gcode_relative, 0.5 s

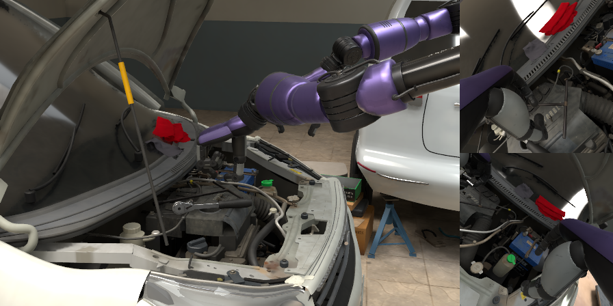R 720 -600 213, 6 1 -100, 99 10 6, 55, tips 26 26 218, 26 138 219, 11 77 130, -17 70 115, -37 68 104. L 903 -181 130, 8 -2 -100, -97 21 -8, 9, tips 29 -57 196, 30 -108 198, 11 -76 130, -17 -70 116, -37 -69 104. Camera 442 1545 726, 23 -93 -27, -97 -24 1

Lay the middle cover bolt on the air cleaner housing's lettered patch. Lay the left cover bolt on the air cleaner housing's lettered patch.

T2 G91 G1 X-0.7 Y0.4 Z9.9 A0.0 B0.0 C0.0 S8.6
